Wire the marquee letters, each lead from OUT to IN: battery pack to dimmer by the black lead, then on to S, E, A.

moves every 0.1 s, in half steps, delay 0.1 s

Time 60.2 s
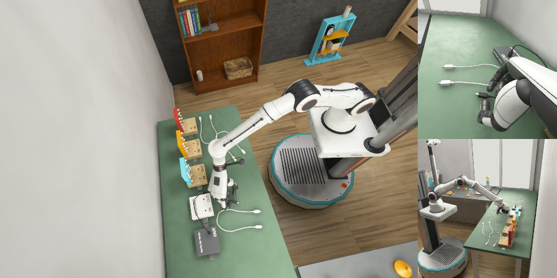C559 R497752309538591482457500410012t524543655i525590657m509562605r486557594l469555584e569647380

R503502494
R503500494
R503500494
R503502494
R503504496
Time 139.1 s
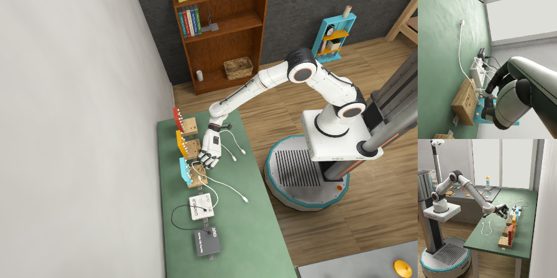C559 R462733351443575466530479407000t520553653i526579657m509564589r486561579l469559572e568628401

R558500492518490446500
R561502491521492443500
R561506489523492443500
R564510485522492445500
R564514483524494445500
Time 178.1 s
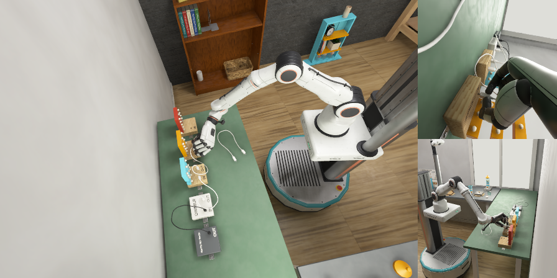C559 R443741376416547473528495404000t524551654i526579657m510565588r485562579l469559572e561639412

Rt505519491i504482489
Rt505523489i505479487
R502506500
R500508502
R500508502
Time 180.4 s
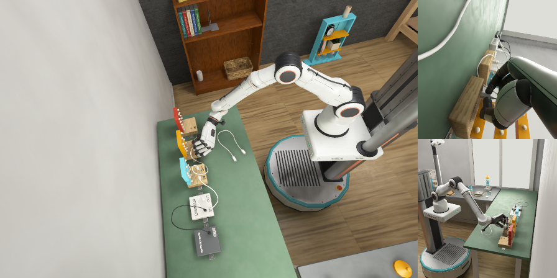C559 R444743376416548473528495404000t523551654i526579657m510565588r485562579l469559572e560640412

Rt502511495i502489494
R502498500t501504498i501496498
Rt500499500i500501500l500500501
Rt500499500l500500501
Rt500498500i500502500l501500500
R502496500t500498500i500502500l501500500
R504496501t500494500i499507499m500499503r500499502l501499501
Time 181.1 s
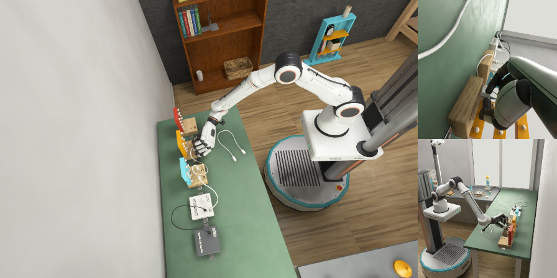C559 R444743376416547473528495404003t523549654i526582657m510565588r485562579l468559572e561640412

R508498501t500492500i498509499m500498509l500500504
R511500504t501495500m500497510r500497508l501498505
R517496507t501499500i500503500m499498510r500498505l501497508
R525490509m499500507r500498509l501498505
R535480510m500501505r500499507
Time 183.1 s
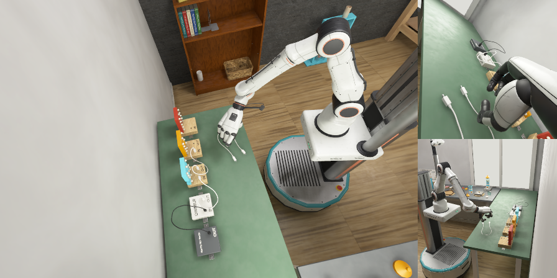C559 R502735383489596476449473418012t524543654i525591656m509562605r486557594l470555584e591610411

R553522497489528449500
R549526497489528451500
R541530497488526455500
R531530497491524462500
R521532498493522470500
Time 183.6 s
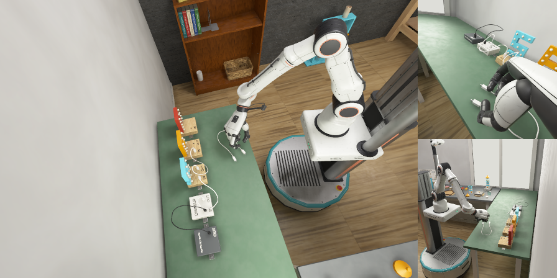C559 R515743381523590463423494437012t524543654i525591656m509562605r486557594l470555584e588612412

R513532498494516479500
R505530497496508487500
R498526498
R498518498502500502500
R500510500
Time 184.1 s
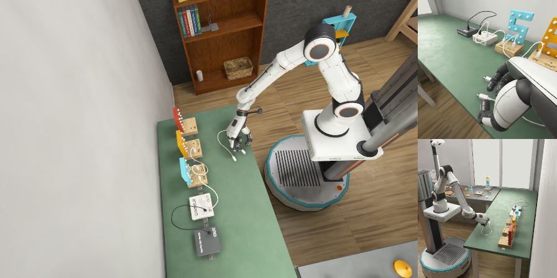C559 R516751380529586458418500443012t524543654i525591656m509562605r486557594l470555584e582616414

R502504500
hold
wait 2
R501500496
R501502494
R501504494
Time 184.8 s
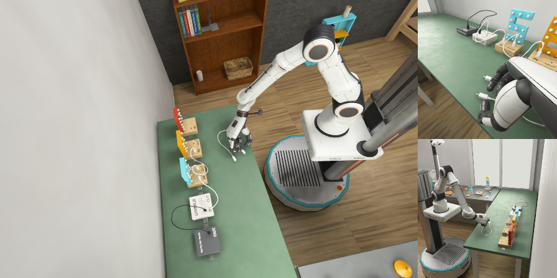C559 R516752380529586459418500443012t524543654i525591656m509562605r486557594l470555584e582616413

R501504494
R499504494
R499504494502500502500
R501504496
R501504496
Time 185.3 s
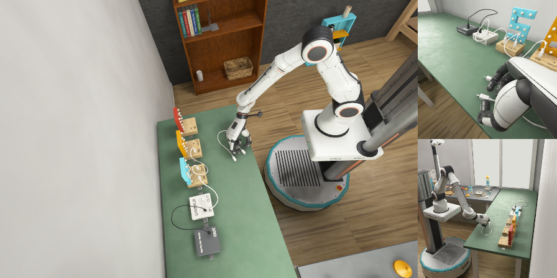C559 R516753378528587459418500443012t524543654i525591656m509562605r486557594l470555584e581617413

R498506498
R498506500
R500506500
R502508500
R502508500
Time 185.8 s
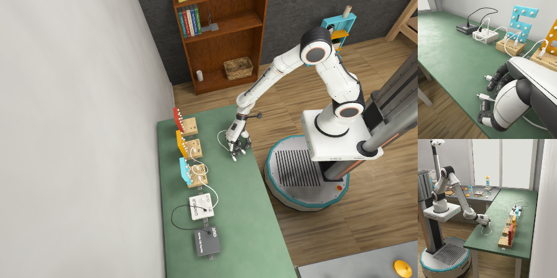C559 R515755377528587459418500443012t524543654i525591656m509562605r486557594l470555584e579618413

R502506500
R502506500
R502508500
R502508500
R502498500
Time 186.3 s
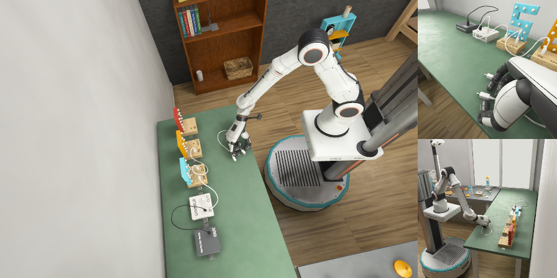C559 R515757377528587459418500443012t525543654i525590656m509562605r486557594l470555584e578619413

Rt499500501i499500501
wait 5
Rt500503500i500497500
Rt500505500i500495500
Ri501495500
Rt500503500i501495500
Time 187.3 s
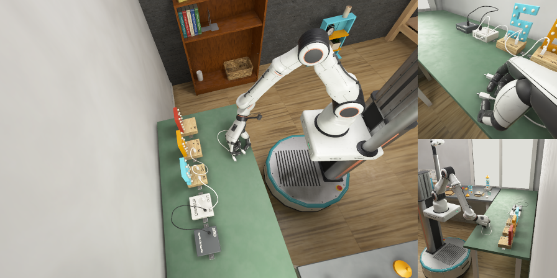C559 R515757377528587459418500443007t524546655i525587657m509562605r486557594l470555584e579619413

R502500500t500502500i501495500
Rt500502500i500495500
Rt499503500i500495500
Rt499503500i500495500
Rt499499500i500499500
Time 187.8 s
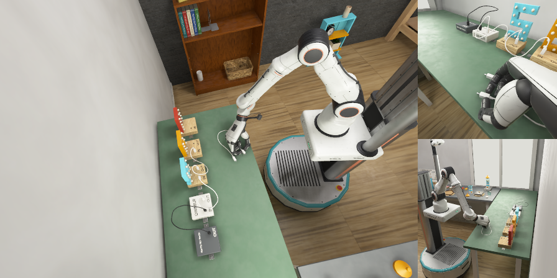C559 R515757377528587459418500443000t525549655i526581657m509562605r486557594l470555584e579619413

Rt500502499i500497498m500500499r500500499l500500499
Rt501505497i501495496m500500496r500500496l500501497
Rt501507497i502493496m500500495l501501496
Rt501505498i501495498m500500495r500500496l501501496
Rt500503499i500497499m500500495r500500496l501501497
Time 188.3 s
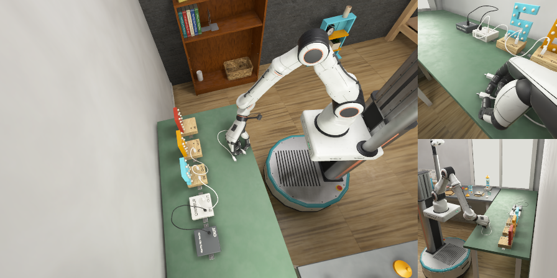C559 R515757377528587459418500443000t525550654i527579656m509562601r486557590l470556581e578619413

Rt500502500m500500496r500501496l501501497
Rm500500496r500501496l500501497
Rm500501496r500501496l500501497
R502498500t500504499r500501497
R502494500t501507497i501494497m500501498r500502498
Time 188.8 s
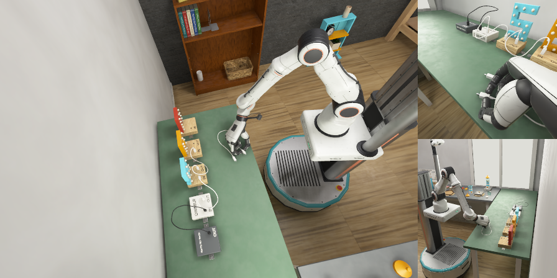C559 R515757377528587459418500443000t525550654i526580656m509562594r486558584l469558575e578619413

R504488501t501508496i502492496m500501498r500502498l500501498
R500478500500498502500t501509497m500501497r499502498
R496470501501494506500t501508497r499501497l500501498
R489464504503490515500i501492496r499501498
R481458505504484521500m500500499
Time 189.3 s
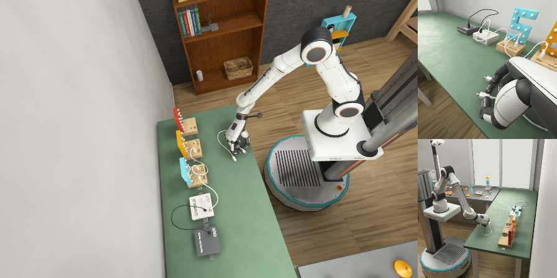C559 R514752378526588461420497440000t525551654i527579656m509564590r485560580l469559573e582616412

R468454508507480530500
R453454512509476538500
R442456516511474543500t502510496i502490495r500501499
R432460518510472547500t502512495i502488494
R421462520509472550500t502514494i502486493
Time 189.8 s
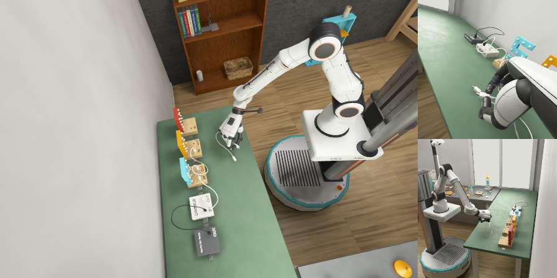C559 R501741381502596472438479424000t525551654i526579656m509564589r485561580l469560573e585614411

R417468522511472553500t502515493i503485492
R413474523513474553500t503517492i504483490
R413478523513474553500t503518491i504482489
R411480522512474555500i503482489
R413484521514474555500
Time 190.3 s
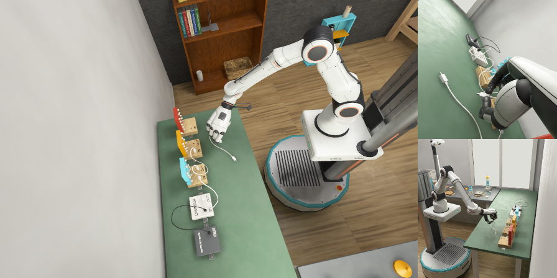C559 R475733388462590479475468409000t525551654i526579657m509564589r485561580l469560572e579619414

R416488517515476553500
R422492516513476551500
R435498511512478545500
R446500508511482539500
R455504502510484534500
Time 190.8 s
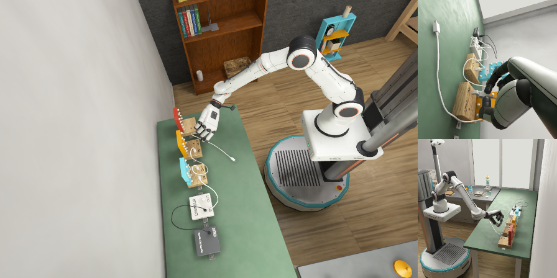C559 R452730391430568477510477403000t525552654i529579657m509564589r485561580l469560572e569630418

R460506499510486532500
R467510494509486530500
R475510493508488524500
R487514494505492515500
R492516497504496511500
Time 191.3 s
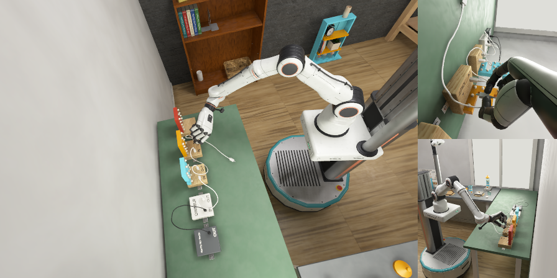C559 R441732390418550472527490404000t525552654i529579657m509564589r485561580l469560572e563638419

R498514498t503516492i500484490
R502512500500500500500t502512495i499488493m500501499r500501498l500500499
R504508501t502508497i499492495m500501498
Ri501492496m500500499r500501499
R502500500
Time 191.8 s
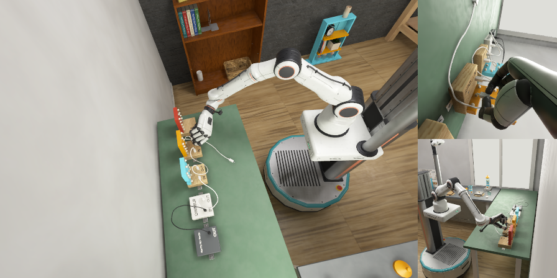C559 R441735390417548471529492404000t525551654i526579657m509565588r486562578l468560571e562640419

Rm500500501
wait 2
R502506500502500500500t502509496i502491495r500500501l501500501
R502514502504502503500t502510496
R502516502506502503500
R502514500506500503500
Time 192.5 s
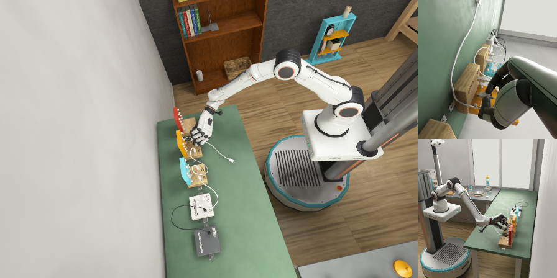C559 R441738390417548473528494404000t526551654i526579657m509565589r486562579l469560572e561641419

R502514500
R502514500
R502510500
R502510500
Rt502512495i502488494
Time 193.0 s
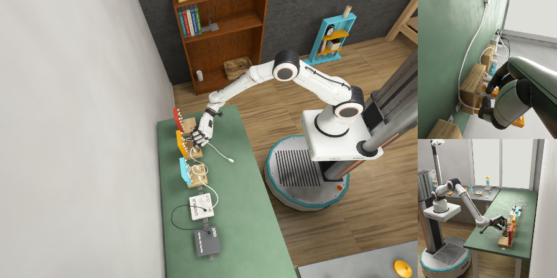C559 R441741390416548474528496404000t525551654i526579657m509565589r486562579l469560572e560642419

Rt503514493i503486492
Rt503516492i503484491
Rt503518491i503482489
R502504500t503520490i502480488
R502504500498500500500t504522489i504479487
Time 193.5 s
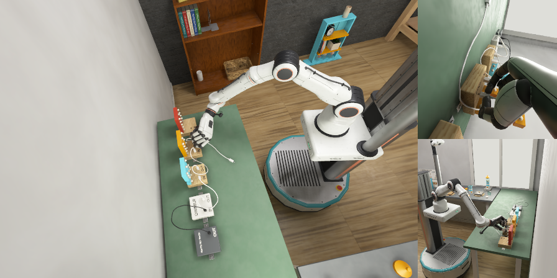C559 R441742390416548474528496404000t525551654i526579656m509565589r486562579l469560572e560643419

R500504502494500499500
R499506504492500499500
R499508504494500499500
R502510502496500499500
R502514502
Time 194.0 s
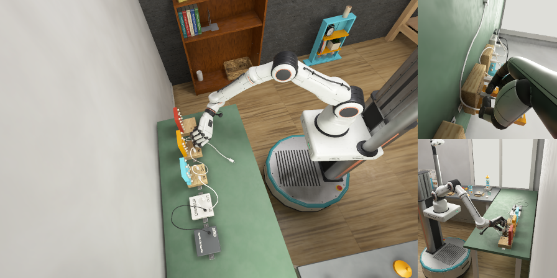C559 R440742391417548472528492404000t525552654i526579656m509565589r486562579l469560572e559645420

R502516500
R502518500
R502520500t503521489
R502522500
R502524500
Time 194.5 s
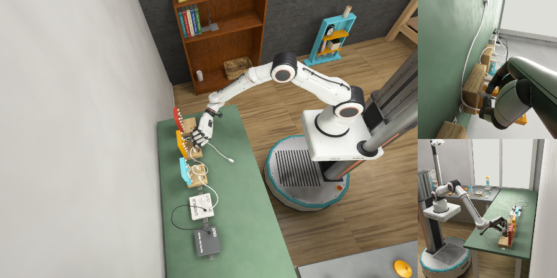C559 R440742391417547471528491404000t523552654i526580656m509565589r486562579l469560572e559646420

hold
hold
hold
hold
R502502500
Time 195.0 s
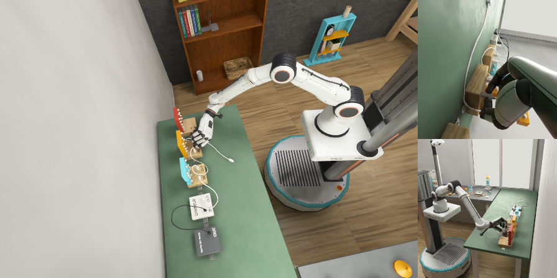C559 R440744391417547471528491404000t522552654i526580657m509565589r486562579l469560572e558646420

R502496500
R502494500
hold
Rt504517492i504482490r500500499l500500499
Rt503513494i503486492m500500498r499501498l500501498
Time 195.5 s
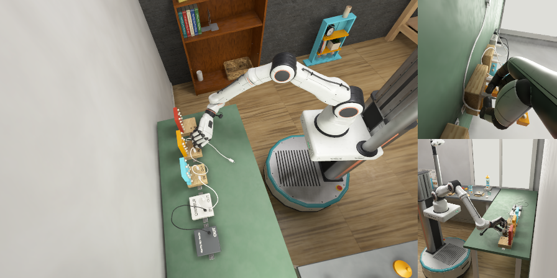C559 R440744391417548471528491404000t523552654i526580657m509565588r486562579l468560572e559646420

Rt502508496i502491495m500500499l500500499
R502498500t501503499i501497499r500500501l500500501
Rt500499500i499500500m500500501
Rt500499500i500501500
Rt500498500i500502500
R502496500t500498500
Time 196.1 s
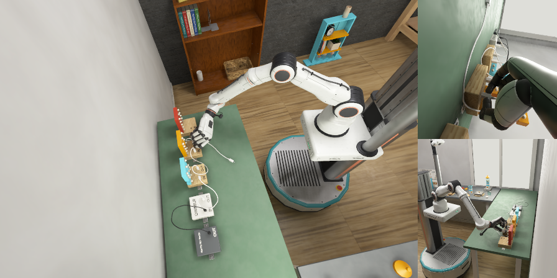C559 R440743391417548471528491404002t523550654i526582657m509565588r486562580l468560572e559645420

R504496501t500494500i499507499m500499503r500499502l501499502
R508498501t501493500i499509499m500498509r500500505l502497506
R510498502t501495500i499507499m500497510r500498506l501498505
R515496505i499502500m500498510r500497509l501498507
R523490508m500500508r500496506l500500504
